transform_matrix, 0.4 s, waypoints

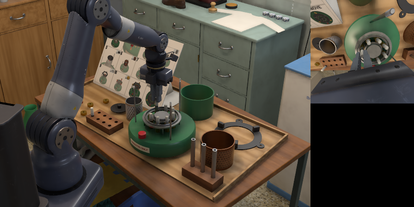R 487 -170 160, 0 0 -100, -26 -97 0, 10. Base. Camera -803 -616 946, 81 28 -51, 32 -95 -2
matrix: 0.966 -0.257 -0.001 0.487 -0.257 -0.966 -0.001 -0.170 -0.001 0.001 -1.000 0.160; gripper: 0.010
base: 0.000 0.000 0.000

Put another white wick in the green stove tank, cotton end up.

matrix: 0.966 -0.257 0.000 0.488 -0.257 -0.966 -0.001 -0.170 0.000 0.001 -1.000 0.130; gripper: 0.000
